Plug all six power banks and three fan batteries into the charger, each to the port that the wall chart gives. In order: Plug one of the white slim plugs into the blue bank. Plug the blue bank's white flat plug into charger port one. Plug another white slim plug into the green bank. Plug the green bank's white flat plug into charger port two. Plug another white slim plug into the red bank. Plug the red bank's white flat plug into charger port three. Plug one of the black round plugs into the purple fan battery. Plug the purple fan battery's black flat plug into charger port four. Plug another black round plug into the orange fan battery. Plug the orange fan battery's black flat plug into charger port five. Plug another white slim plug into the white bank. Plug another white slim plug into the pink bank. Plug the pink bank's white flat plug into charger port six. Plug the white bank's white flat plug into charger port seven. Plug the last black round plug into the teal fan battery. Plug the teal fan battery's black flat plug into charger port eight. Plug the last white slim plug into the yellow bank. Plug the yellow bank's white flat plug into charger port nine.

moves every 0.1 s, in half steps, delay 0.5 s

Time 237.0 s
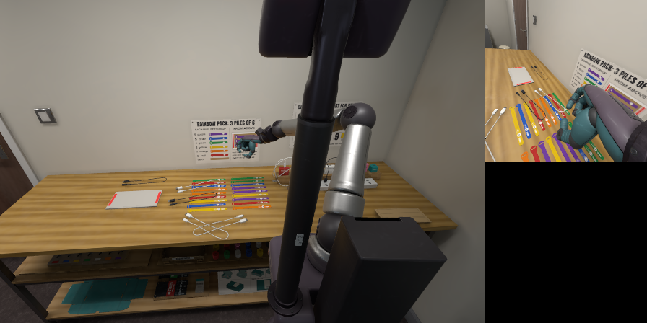C532 R497639490458589485435481573011t517529606i517565607m507544574r490540566l478540559e589564415

B495549500
B496542500
B496535500
B497527500
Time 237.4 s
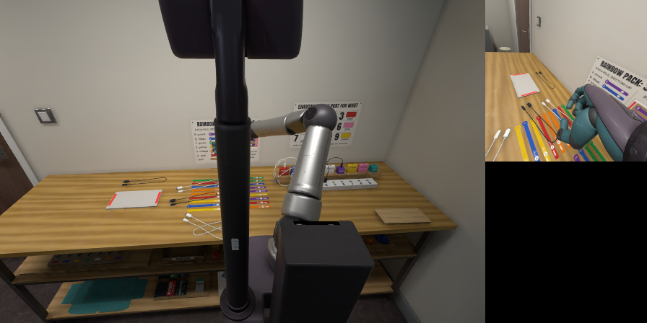C532 R468639487458589485435482573011t517529606i517565607m507544574r490540566l478540559e559564412

B498518500
B499509500
hold
hold
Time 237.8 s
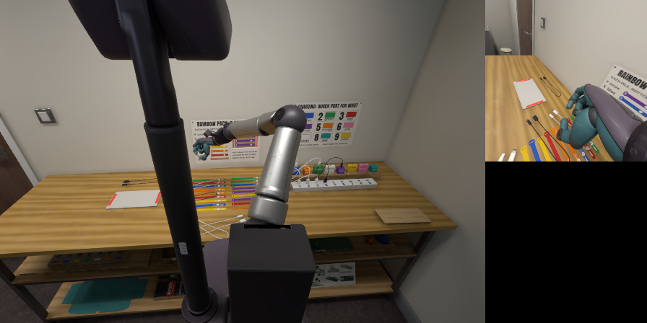C532 R446639485458589485434482573011t517529606i517565607m507544574r490540566l478540559e537564410

hold
hold
hold
hold
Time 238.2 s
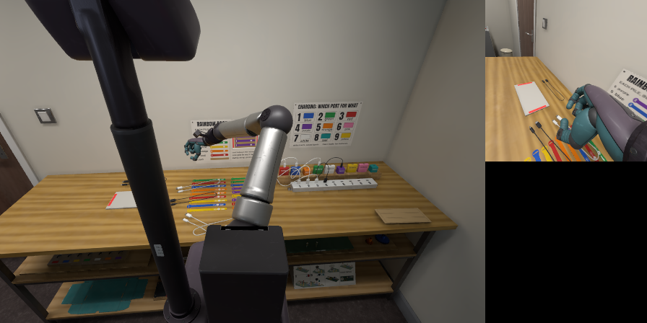C532 R437639485458589485434482573011t517529606i517565607m507544574r490540566l478540559e529564410

R502502498t500501500i500499500
R498520496498504500500t500502499i500498499
R491542493496510498500t500508497i501492497m500500498r500500498l501500499
R483574490492516499500t500503499i500497499m499500500r499500500l500499500
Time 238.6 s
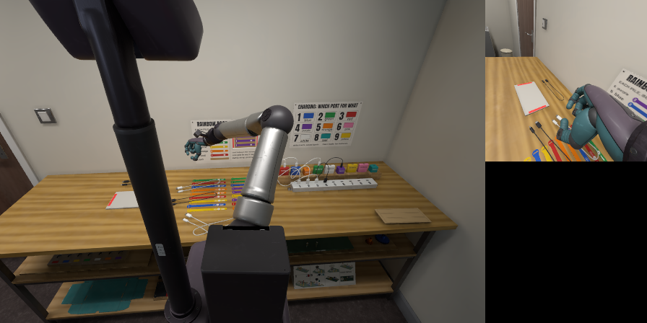C532 R438639485458589485435481573011t517529606i517565607m507544574r490540566l478540559e529564410

R477596486488522497500t501509497i501492497m500500498r500500498l500500498
R475614486486524497500t500499501i500499501m500500501r500500501l500500501
R474620484486526497500t500496502i499503502
R474622484486526497500m500500502
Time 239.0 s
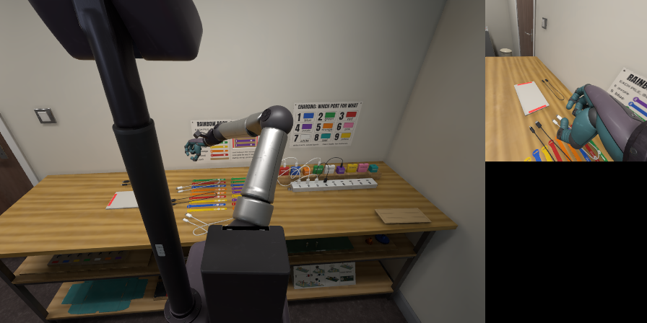C532 R437641484458589485435482574009t518530606i518564607m507544574r490540566l478540559e529564410

R474622484486528499500
R474622484486528499500
R474620484486528499500
R479606486490524499500
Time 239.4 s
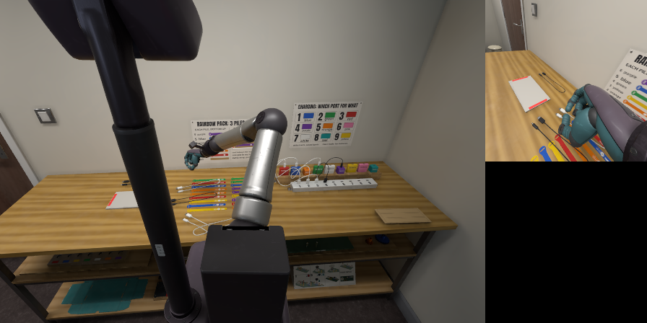C532 R434656483457589484444488582000t518536604i519558606m506543573r490540565l479539559e525568414

R483586488492520501500
R491554491
hold
R500508496498502500500
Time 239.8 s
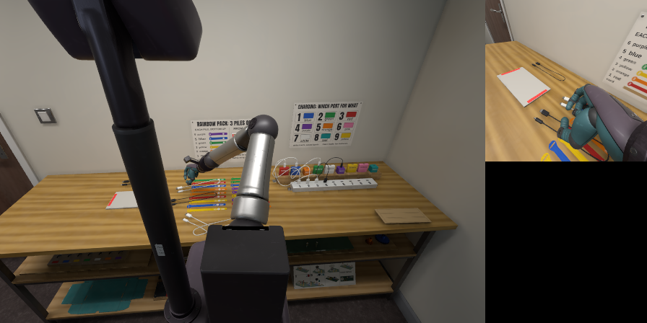C532 R429676481455587483457495590007t518531606i518563608m506543574r490540566l479539560e520576422

hold
hold
hold
hold
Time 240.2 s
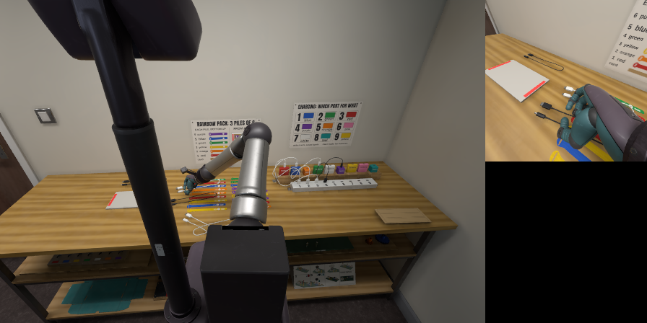C532 R426689480453587483466500594007t518531606i518563608m506543574r490540566l479539560e516584427

hold
R485508495504502502500
R469518491508502503500
R446532485513502505500
R432544481517502504500
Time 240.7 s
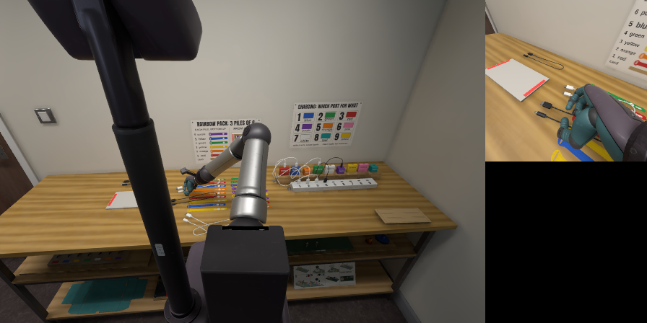C532 R426690479453586483467500594007t518531606i518563608m506543574r490540566l479539560e515585428

R428556479517502506500
R432566481517502506500
R452566487513502505500
R471560489e496586519
R489540489504496502500e507562511
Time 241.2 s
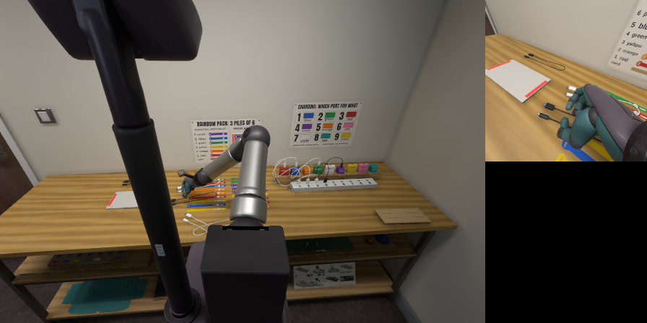C532 R422692479452586486467497594007t518531606i518563608m506543574r490540566l479539560e515589430

R501522486502490502500e517536504
R508508479498480500500e520512500
R510504475494474497500e512498499
R508504479483478492500e483468496
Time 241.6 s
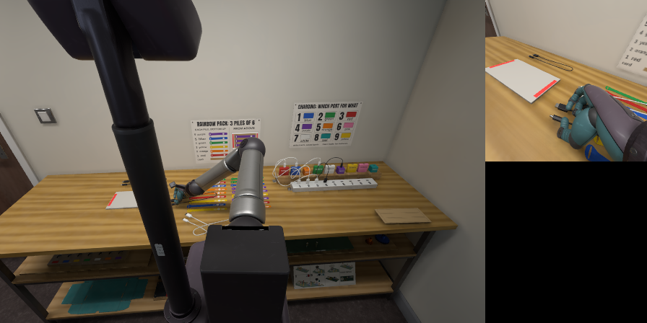C532 R411702476449586494468488594007t518531606i518563608m506543574r490540566l479539560e512604435

R505504487477486488500e451446493
R501502494479494490500e449450493
hold
hold
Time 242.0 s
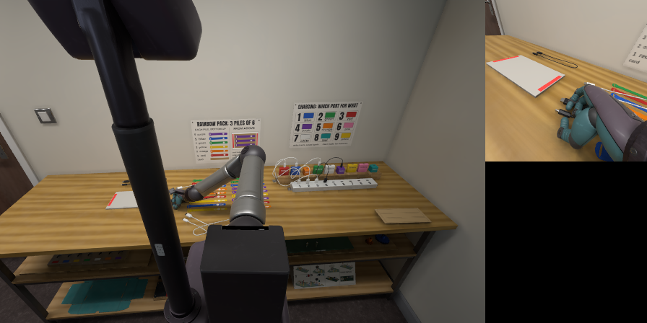C532 R410707474449586493464487592007t518531606i518563608m506543574r490540566l479539560e513611436

hold
hold
hold
Rt500505500i501495500
